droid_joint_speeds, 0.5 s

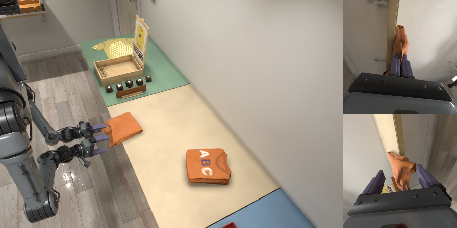R joints -3 26 -82 101 70 -15 -72, 328 -58 837, 93 14 -33, -34 0 -94, 86. L joints -5 19 -72 75 67 19 -59, 367 78 817, 97 -22 7, -8 0 100, 8. Torso joints 573. Base. Camera 222 -883 1861, 38 59 -71, 87 -49 5

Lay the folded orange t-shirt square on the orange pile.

[-0.02, -0.15, -0.01, -0.51, 0.06, 0.44, 0.28, 0.02, 0.00, 0.00, 0.00, 0.00, 0.00, 0.00, 0.00, 0.94, 0.000, 0.000, 0.000, 0.000]
